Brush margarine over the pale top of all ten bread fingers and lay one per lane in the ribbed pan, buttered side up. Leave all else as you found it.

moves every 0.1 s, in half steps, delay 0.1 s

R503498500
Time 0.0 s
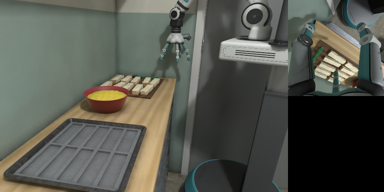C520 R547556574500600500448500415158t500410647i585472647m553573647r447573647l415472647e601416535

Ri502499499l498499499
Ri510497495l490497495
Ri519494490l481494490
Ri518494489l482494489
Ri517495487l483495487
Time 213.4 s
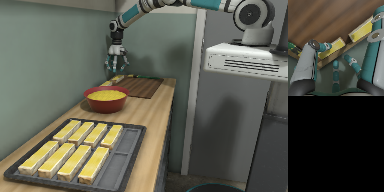C520 R458577570496600501404496528050t500467646i612464629m519527647r480527646l389464631e534478507

R501534508
hold
hold
hold
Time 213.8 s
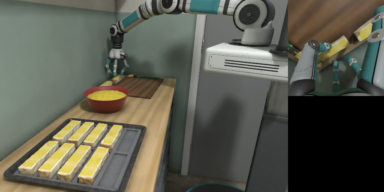C520 R458581570496600501404496528050t500467646i612464629m519527647r480527646l389464631e534482508

hold
hold
R503500497
hold
hold
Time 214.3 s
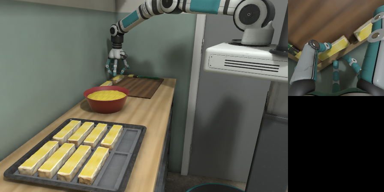C520 R458581570496600501404496528050t500467646i612464629m519527647r480527646l389464631e534482508

R501502498
R501520498500502500500
R503538497
R503540497
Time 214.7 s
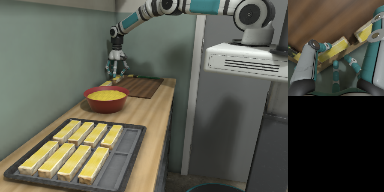C520 R458585570496600501404496529050t500467646i612464629m519527647r480527646l389464631e533485508

R504530498t500501500m499498500r501499500
R503516500t500505500m497496500r503496500
R503506500t500508500m495493500r505494500
Rt500504500m497496500r503496500
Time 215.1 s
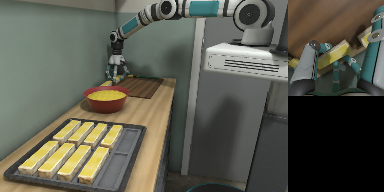C520 R458590570496600501404496529041t500472646i612464629m517523647r483523647l389464631e533489508

Rt500505500m497496500r503496500
Rt500502499m499498499r501499499
Rt500505498i497501503m497496498r502497498l501500500
R503494500i495501504r502497498l503501503
R503468500t500505498i494502505m497496498r503496499l504501504
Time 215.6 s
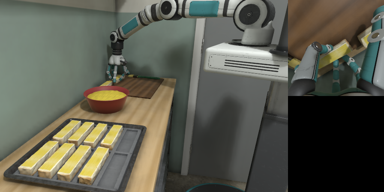C520 R458590570496600501404496529036t500474646i611464630m515521647r484521646l391465633e533489508

R501438498i494502505l503501503
R503410497i494502505r502497499l503501502
R505402491i494502504l502501502
R508418465i494502504l502501502
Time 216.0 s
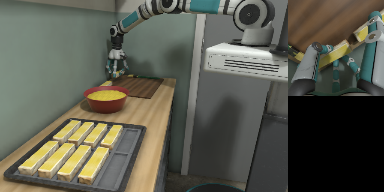C520 R458576570496600502404495529034t500475646i604466636m514520646r485520646l396466637e534475507

R513448435i494502504l503501502
R516476412498498499500t500504498l501500501
R518492398i496501502
R520500392498498499500
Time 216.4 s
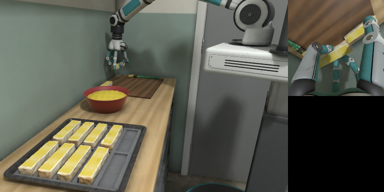C520 R461567552496600501404496528033t500476646i597469641m514520646r485520646l399467639e536456498

R521500390
R520502392498498499500
R520502392498496499500
R520500392
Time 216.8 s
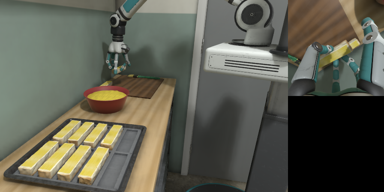C520 R464567531496600501404496527033t500476646i595469641m514520646r485520646l398467639e538443487

R520500392498498499500
R519500393
R519502393498498499500t500503499m499496499r501497499
R520500392
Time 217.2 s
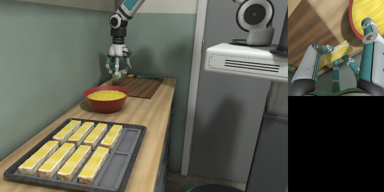C520 R468568507497600501403497526033t500476646i595469641m514520646r485520646l398467638e540436476

R522500393498498499500
R522500393
R520502395498498499500
R519502393
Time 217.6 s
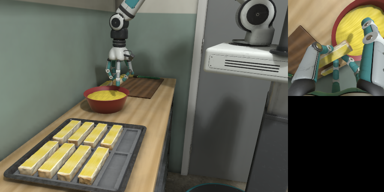C520 R473569480498600501403498524033t500476646i595469641m515519646r485519646l398467638e542431465

R520502392498498499500
R520500392498496499500
R522500393
R520500395
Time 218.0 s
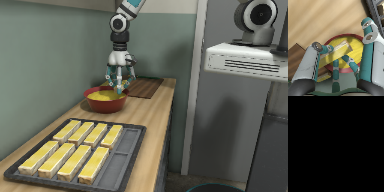C520 R477569460499600501403499522033t500476646i595469641m515519646r485519646l398467638e543428454

R519500393497498500500
R520500392
R522500393498498499500
R522502393498496499500
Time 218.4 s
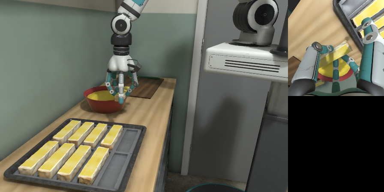C520 R481570436499600501402499522033t500476646i595469641m515519646r485519646l398467638e545427443

R519502393
R519500393
R520500395498498499500
R519502396
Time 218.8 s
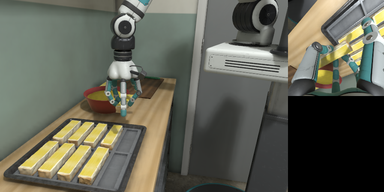C520 R485571412499600501402499520033t500476646i595469641m515519646r485519646l398467638e546429431

R518508403498498499500
R515532432
R510554464
R503562487
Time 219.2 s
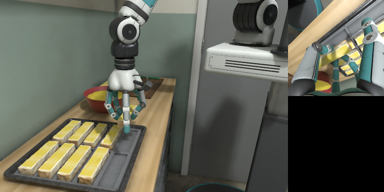C520 R488576395500600501402500519033t500476646i595469641m515519646r485519646l398467638e544434422

R501556498
R502534501
hold
hold
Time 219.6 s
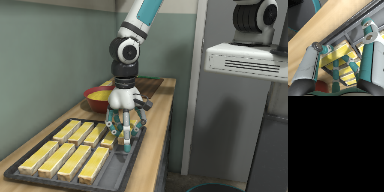C520 R488586393500600500402500519033t500476646i595469641m515519646r485519646l398467638e540439420

Rt500504499m498498499r502499499
hold
hold
hold
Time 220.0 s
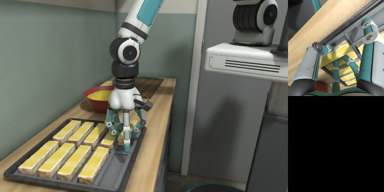C520 R488586393500600500402500519032t500476646i595469641m514520646r486520646l398467638e540439420

R503498503t500504498m498497498r501497499
hold
hold
hold
